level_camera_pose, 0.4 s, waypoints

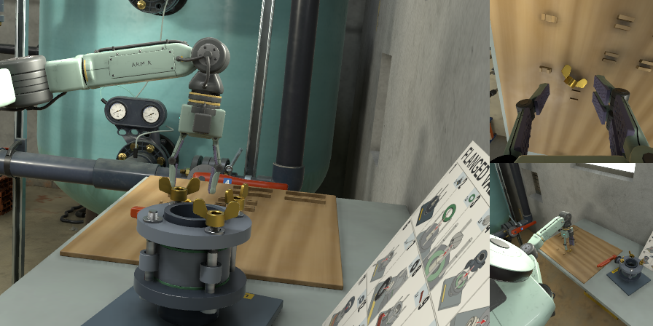R -76 307 1267, -7 99 -10, 99 7 8, 65. Base. Camera 376, 2 20 98, 100 -8 0
R481577567493599490599507508065 B500500500

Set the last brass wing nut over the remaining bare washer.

R482579568492599489585501448065
